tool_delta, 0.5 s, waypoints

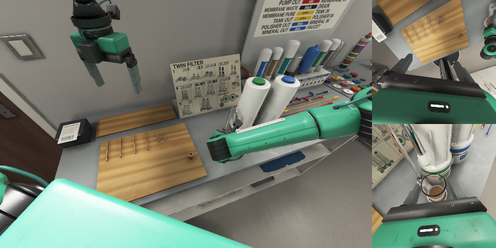R 207 517 401, 46 57 68, 83 -1 -56, 75. L -185 209 340, 0 100 0, 96 0 -29, 110. Base. Head 17 47. Camera 592, 0 73 68, 100 0 0

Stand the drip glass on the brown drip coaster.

R496501483500500500500 L500500500500500500500 B500500500 E499500
